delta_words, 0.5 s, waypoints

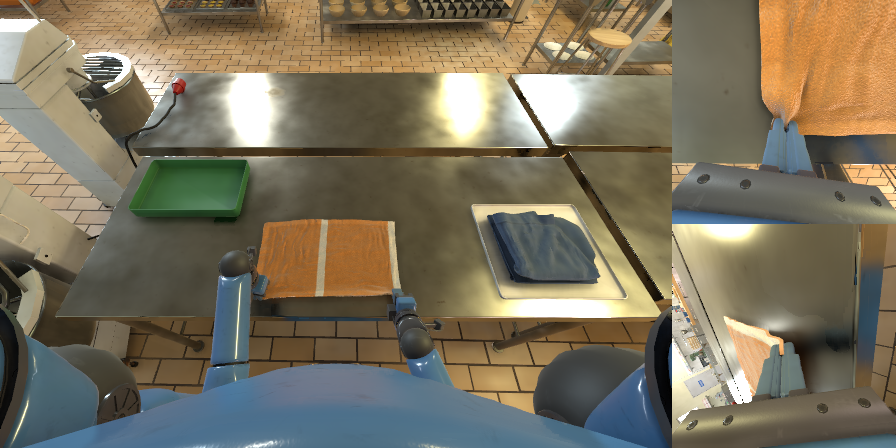R 190 828 274, 1 65 76, 0 76 -65, 4. L -244 836 274, 0 100 0, 98 0 -18, 4. Base. Head 0 57. Camera 854, 0 84 54, 100 0 0

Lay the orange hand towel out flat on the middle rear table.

R up 1 near 3 tipaway 0 open 19 L left 12 down 3 away 1 tipaway 0 open 39 B500500500 E500500
